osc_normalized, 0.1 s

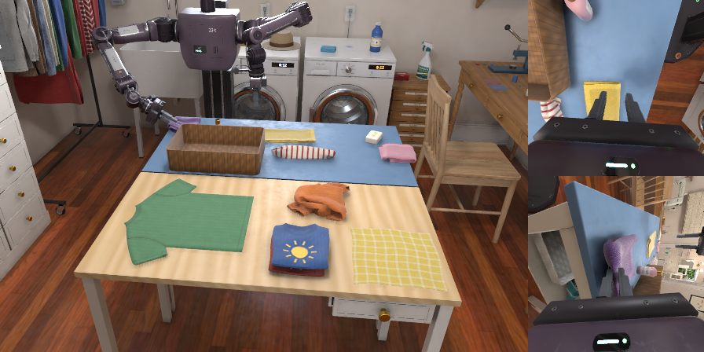R 447 -106 30, 0 87 -49, 0 49 87, 9. L 456 282 146, 0 0 -100, -100 -1 0, 34. Base. Camera 2287 490 870, -85 -8 -51, -10 100 0

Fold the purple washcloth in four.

[-0.001, -0.039, -0.008, 0.010, 0.000, 0.000, 0.89, 0.000, -0.002, 0.001, 0.000, 0.000, 0.000, 0.39, 0.000, 0.000, 0.000]
